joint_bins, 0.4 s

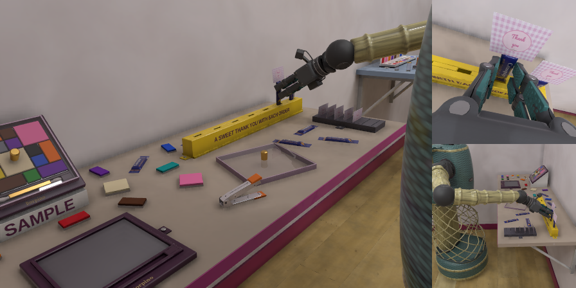R joints 96 53 73 107 -139 -34 61, 899 -188 108, 77 33 -54, 39 -92 1, 26. Torso joints 567. Base. Camera -159 508 388, 87 -35 -35, -40 -92 -5

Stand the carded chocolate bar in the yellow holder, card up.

118 127 129 125 115 131 135 55 128 128 128 128
